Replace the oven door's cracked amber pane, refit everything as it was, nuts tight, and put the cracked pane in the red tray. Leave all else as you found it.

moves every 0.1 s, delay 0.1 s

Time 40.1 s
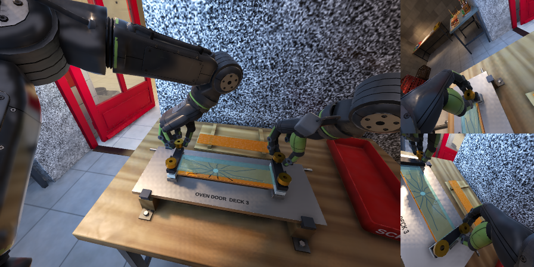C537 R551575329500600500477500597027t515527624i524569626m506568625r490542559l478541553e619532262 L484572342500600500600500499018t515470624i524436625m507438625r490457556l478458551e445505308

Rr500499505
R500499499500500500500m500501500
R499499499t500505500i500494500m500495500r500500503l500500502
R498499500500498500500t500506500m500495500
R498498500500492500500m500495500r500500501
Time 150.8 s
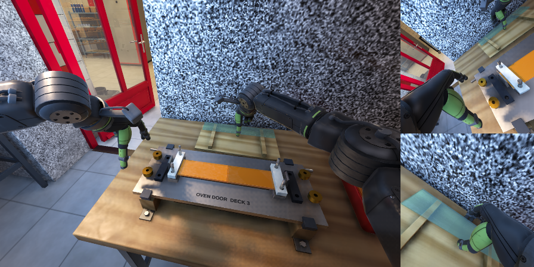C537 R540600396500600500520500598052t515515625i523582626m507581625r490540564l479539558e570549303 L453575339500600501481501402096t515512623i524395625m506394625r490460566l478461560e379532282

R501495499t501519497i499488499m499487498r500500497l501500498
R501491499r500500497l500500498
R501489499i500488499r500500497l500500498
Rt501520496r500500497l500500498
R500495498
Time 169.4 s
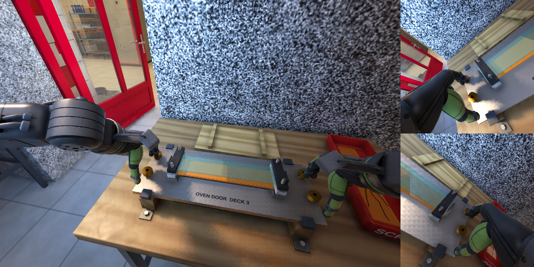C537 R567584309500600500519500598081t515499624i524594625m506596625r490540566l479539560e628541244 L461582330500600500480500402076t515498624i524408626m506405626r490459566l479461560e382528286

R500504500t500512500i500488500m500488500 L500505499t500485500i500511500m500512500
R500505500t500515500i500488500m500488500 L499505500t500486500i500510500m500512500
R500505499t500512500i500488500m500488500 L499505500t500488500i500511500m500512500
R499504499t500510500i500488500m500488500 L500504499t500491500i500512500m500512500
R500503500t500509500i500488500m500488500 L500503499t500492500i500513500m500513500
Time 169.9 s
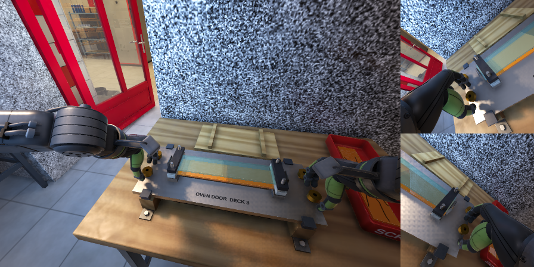C537 R567587309500600500519500598044t515518624i524577626m506577625r490540566l479539560e628542245 L461585330500600500480500402042t515479624i524423626m506422626r490459566l479461560e381530287

R500502500t500509500i500487500m500488500 L500502500t500491500i500514500m500513500
R500501499t500510500i500489500m500489500 L500501500t500491500i500507500m500512500
Rt500509500i500494500m500495500 Lt500497500i500506500m500506500
R500500500t500500499i500498500m500499500 L500500499t501498499i499505499m500501499
Rt501506498i499496498m500498498r500500499l500500499 Lt502492497i499508497m500503497r500500498l500499498
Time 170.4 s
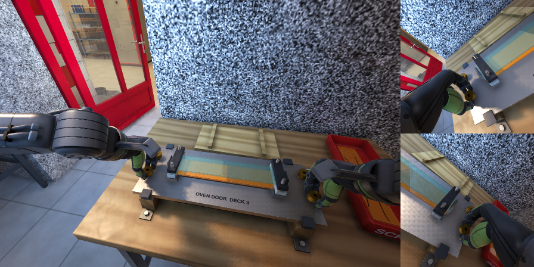C537 R567588309500600500519500598022t515527625i524563626m506564626r490540566l479539560e628542245 L461586330500600501480501402021t514472625i524436626m506437626r490459566l479461560e382530287

R500499500t502512496i499492497m500494497r500500497l500500497 L500499500t502487496i498508497m500504497r500500497l501500497
R499491499500499500500t502517495i499491497m500493497l501500497 L500492500500499500500i499507498
R499481500500497500500r500500497 L501481500500496500500t502487497i499508498r500500497l501500497
R496468500501488500500t502517495i498490497r500500497l501501498e498489493 L504468499500488500500r500500497
R492461500500477499500t502516496m499493498l500500498 L509460498500478500500m500504499l500500497
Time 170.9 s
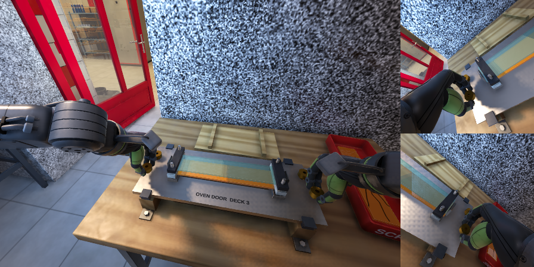C537 R567583309500600500514500599020t515528624i524563625m507562625r490540562l479539557e628541244 L462581330500600500485500401019t514471624i524437626m506437624r491459563l480461556e382528287

R489466501500466500500r500500497l500500498 L514467497500465501500t502487497i498509497r499500497l500500498e545448512
R486478502500457500500r500500497l500500498 L517479497500456501500t502485496i498510497m500505499l500500498e560445515
R486490503500452500500 L519490497500452501500t502484495i498511497m500506498r500500497l500499498e567454516
R484497503500450500500r500501498l500501498 L519496497500450500500t503483495r500499497e568467516
R482500504501449501500 L517500497500450500500l500499498e565478514
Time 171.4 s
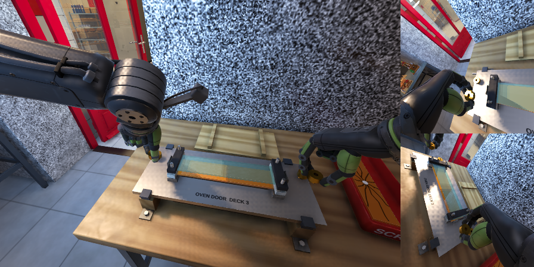C536 R559570310501600499444501583019t515528624i524562625m506562625r490540559l479540554e628540242 L470569328500600500556500417019t514471624i525437626m506438625r490460559l479460553e407504293

R482500504501450501500 L517500496500451501500l500499499e558486511
R482500503500450500500r499501498l500501498 L516499496500454501500e549494509
R482499501501451500500 L513499496500459500500i497512496r500499499l500499499e540496504
R483499501501456500500 L509500497501471500500e527496500
R485500501501463500500r500502499 L505501498501483500500e515499501
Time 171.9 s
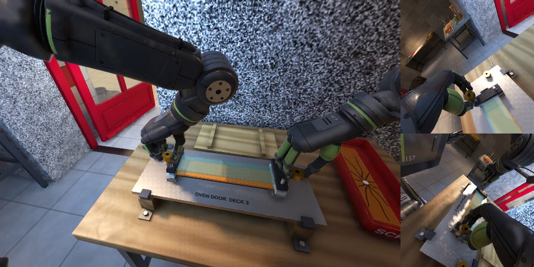C537 R549570312499600500400499496019t515528624i524562625m506562625r490541556l478541551e621541263 L479569326499600500600501491019t515471624i524437626m507438625r490458556l478459551e439496298

R490500500500475500500 L501500498500492499500e506500502
R495501499500487500500
R498501499 L499499499
hold
hold
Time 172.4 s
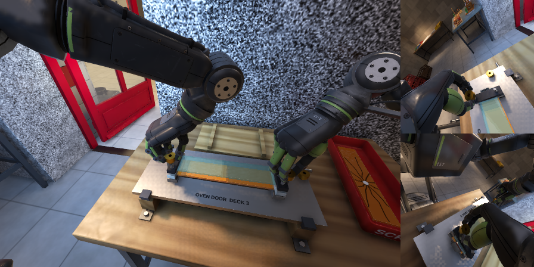C537 R547571312499600500404499472019t515528624i524562625m506562625r490543556l478541551e617542270 L480570326500600500600500498019t515471624i524437626m507438625r490458556l478459551e441496298

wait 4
L498499499
hold
hold
hold
R497499499 L500500498
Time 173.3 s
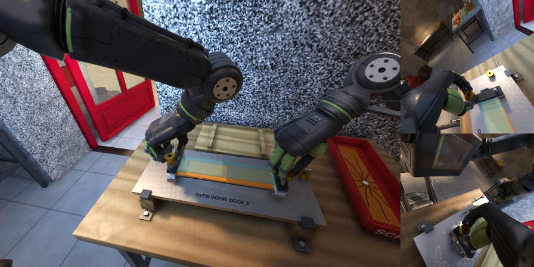C537 R547571312499600500404499472019t515528624i524562625m506562625r490543556l478541551e617542269 L480570326500600500600500498019t515471624i524437626m507438625r490458556l478459551e440496298

R496500499 L500501497
R497502499500499499500 L500502497
R498503499 L499503498
R499503499500500500500 L499503499
R499503499 L499503500
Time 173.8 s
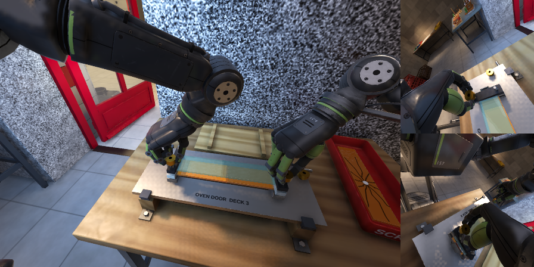C537 R546573312500600500404500471019t515528624i524562625m506562625r490543556l478541551e617542270 L480571325500600500600500498019t515471624i524437626m507438625r490458556l478459551e441497299

R499502499 L499502499
hold
hold
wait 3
R498499499
hold
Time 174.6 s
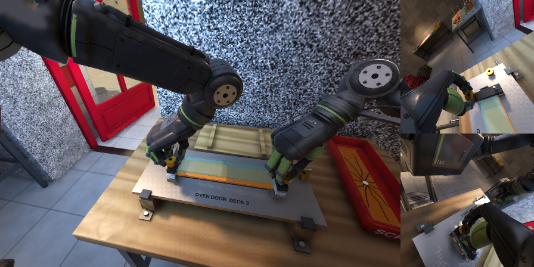C537 R546574312500600500404500472019t515528624i524562625m506562625r490543556l478541551e617542270 L480572325500600500600500498019t515471624i524437626m507438625r490458556l478459551e441497299

hold
R498501499500502500500 L498502499500502500500
R499503499500507500500 L498504499500507500500
R499503500500526500500t501517495m500495498 L498503500500526500500
R499500500500544500500 L498500499500544499500
